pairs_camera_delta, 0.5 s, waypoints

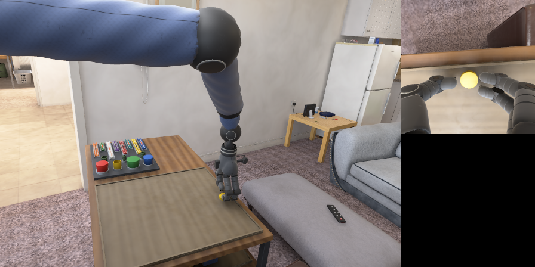R 94 240 1047, -5 93 35, 28 35 -89, 42, tips 0 -33 159, 15 31 160, -15 32 160. Base. Camera 616, 5 -93 -35

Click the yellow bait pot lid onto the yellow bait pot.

position x=-1 y=+12 z=+5 thumb thumb_x=+0 thumb_y=+0 thumb_z=+0 index index_x=+0 index_y=+0 index_z=+0 middle middle_x=+0 middle_y=+0 middle_z=+0 | base forward=+0 left=+0 turn_left=+0.0
